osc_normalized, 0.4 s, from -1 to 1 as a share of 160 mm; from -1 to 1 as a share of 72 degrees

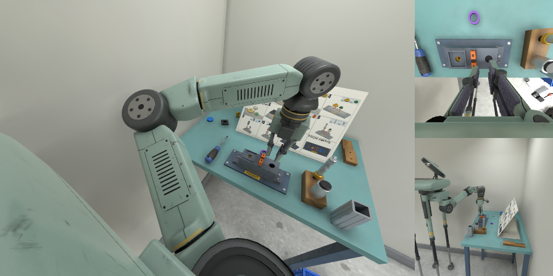R 604 21 135, 0 0 -100, 1 -100 0, 19. Base. Camera 226 45 486, 62 39 -68, 54 -84 0

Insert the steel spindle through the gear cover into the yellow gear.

[0.200, -0.498, 0.212, 0.000, 0.000, 0.000, 0.68, 0.000, 0.000, 0.000]
